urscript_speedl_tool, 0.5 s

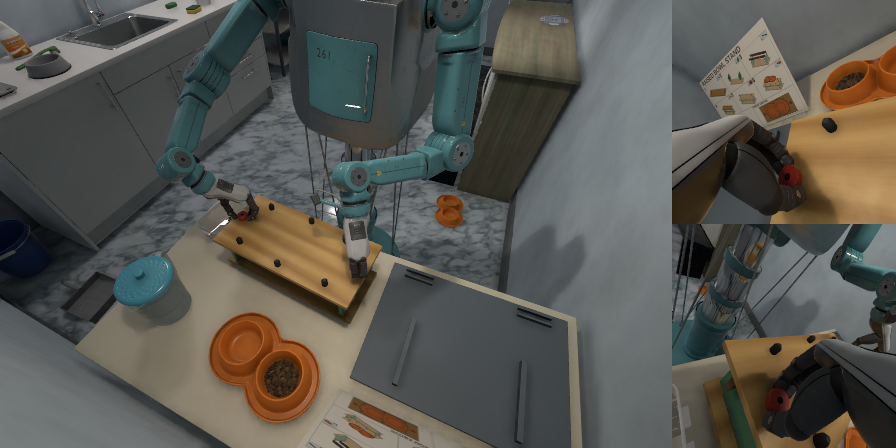R -284 640 590, 0 100 0, 100 0 2, 26, tips 14 23 124, 21 63 126, 4 64 125. L 26 639 411, 1 100 0, -18 0 98, 25, tips 16 -24 124, 21 -65 125, 4 -64 126. Base. Camera 787, -2 76 65, 100 3 0

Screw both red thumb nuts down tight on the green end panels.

speedl(in_tool([-0.003, 0.001, 0.001, 0.01, 0.00, 1.74]), a=5) # right
rq_move(235) # right
set_thumb([0.003, 0.030, -0.007]) # right
set_index([-0.002, -0.016, -0.006]) # right
set_middle([0.000, -0.008, -0.004]) # right
speedl(in_tool([0.001, 0.003, 0.002, 0.00, 0.00, 1.75]), a=5) # left
rq_move(239) # left
set_thumb([0.002, -0.038, -0.010]) # left
set_index([0.000, 0.020, -0.008]) # left
set_middle([0.000, 0.013, -0.005]) # left
set_base([0.000, 0.000, 0.000])
